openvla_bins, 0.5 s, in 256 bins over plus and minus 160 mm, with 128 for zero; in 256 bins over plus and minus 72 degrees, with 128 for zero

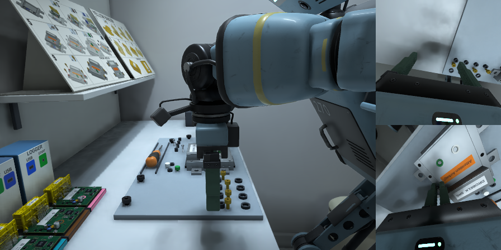R 61 63 840, 3 97 23, -49 22 -84, 8. L 43 109 468, 4 97 23, 6 -23 97, 101. Base. Camera 308, -4 -97 -23

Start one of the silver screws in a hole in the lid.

128 128 128 132 232 153 0 128 128 128 128 128 128 234 128 128 128
